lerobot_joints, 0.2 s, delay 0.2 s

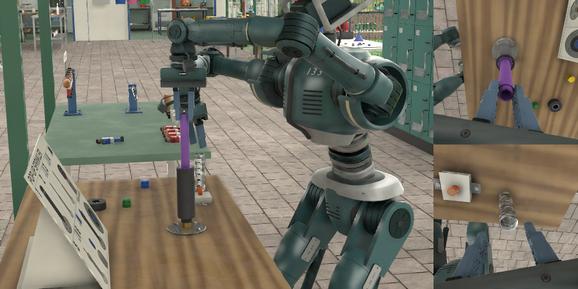R joints 119 82 -118 133 -77 96 -129, 273 -316 154, -20 0 -98, 0 -100 0, 52. L joints 122 7 -106 75 -57 88 -59, 471 -11 298, 1 0 -100, 85 -52 1, 21. Torso joints 368. Base. Camera 1274 1575 608, -48 -85 -21, -87 49 -1
{"right_j1.pos": 119.3, "right_j2.pos": 81.9, "right_j3.pos": -117.8, "right_j4.pos": 133.3, "right_j5.pos": -77.3, "right_j6.pos": 95.7, "right_j7.pos": -129.3, "right_grip.pos": 48, "left_j1.pos": 121.9, "left_j2.pos": 7.1, "left_j3.pos": -105.9, "left_j4.pos": 74.6, "left_j5.pos": -57.0, "left_j6.pos": 88.4, "left_j7.pos": -59.0, "left_grip.pos": 19, "t1.pos": 368.4, "forward.pos": 0.0, "left.pos": 0.0, "turn_left.pos": 0.0}

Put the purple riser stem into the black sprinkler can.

{"right_j1.pos": 119.3, "right_j2.pos": 81.9, "right_j3.pos": -117.7, "right_j4.pos": 133.3, "right_j5.pos": -77.3, "right_j6.pos": 95.7, "right_j7.pos": -129.3, "right_grip.pos": 48, "left_j1.pos": 119.9, "left_j2.pos": 7.6, "left_j3.pos": -106.9, "left_j4.pos": 77.1, "left_j5.pos": -58.7, "left_j6.pos": 85.6, "left_j7.pos": -57.7, "left_grip.pos": 13, "t1.pos": 368.4, "forward.pos": -0.2, "left.pos": 0.0, "turn_left.pos": 0.0}
